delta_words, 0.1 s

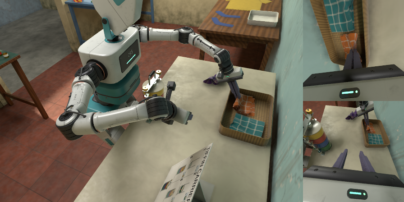R 94 626 613, 40 71 58, 82 0 -57, 49. L 431 788 892, 43 88 -20, -80 48 37, 3. Base. Camera 855, -4 66 75, 100 6 0

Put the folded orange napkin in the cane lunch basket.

R right 0 L left 2 down 9 away 1 tipaway 1 tipleft 2 close 3 B500500500
